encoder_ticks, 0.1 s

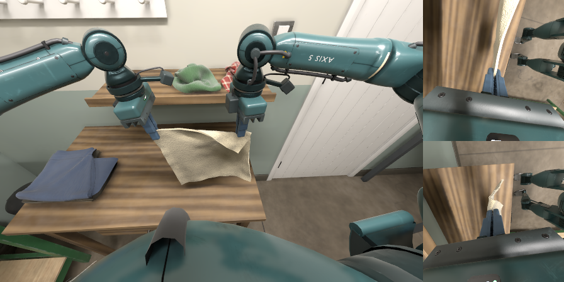R joints 102 44 -91 112 -80 94 157, 410 -160 1110, 0 0 -100, -100 -2 0, 2. L joints 92 32 -80 100 99 -92 -29, 444 71 1112, -3 -17 -98, -99 15 0, 3. Torso joints 474. Base. Head -12 46. Camera 108 -16 1403, 68 -14 -72, -20 -98 0
3204,2549,1014,3327,1142,3114,3836,2,3096,2408,1134,3185,3171,1006,1713,3,474,0,0,2048,1917,2568

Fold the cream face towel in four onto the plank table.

3204,2549,1014,3326,1142,3115,3838,2,3096,2407,1134,3185,3171,1005,1712,0,474,0,0,2048,1916,2568
